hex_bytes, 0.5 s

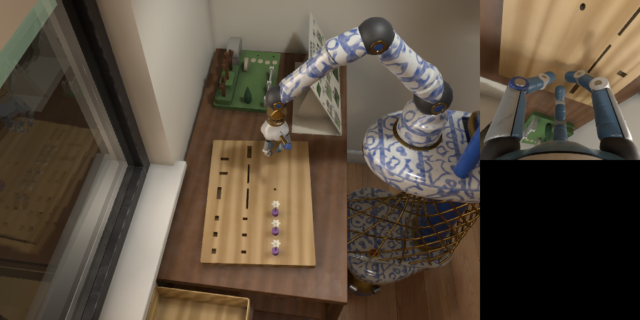R 73 1187 953, -3 100 2, -99 -3 10, 19, tips 0 -17 147, 15 9 147, -15 9 146. Base. Camera 1299, -3 79 61, 100 4 0

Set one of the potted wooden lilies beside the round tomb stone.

DF477D7B37CC7F87A9DD9800800800800800800800800800800800800
